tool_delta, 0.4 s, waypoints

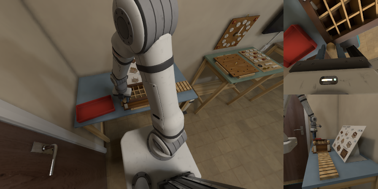R -121 620 376, 0 100 0, 99 0 -14, 36. Base. Camera 738, 0 83 56, 100 0 0

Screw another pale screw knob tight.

R500500500500500394500
